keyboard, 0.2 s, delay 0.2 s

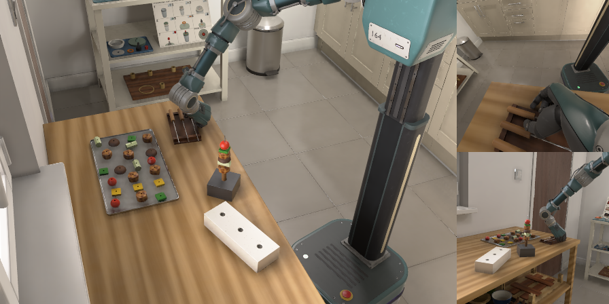R -109 1036 1474, -40 75 52, 91 33 24, 14, tips 15 26 125, 16 67 125, 6 44 74, -10 40 66, -22 39 60. Base. Camera 1820, 1 63 78, 100 -2 0

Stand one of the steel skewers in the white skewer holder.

> f2 x1
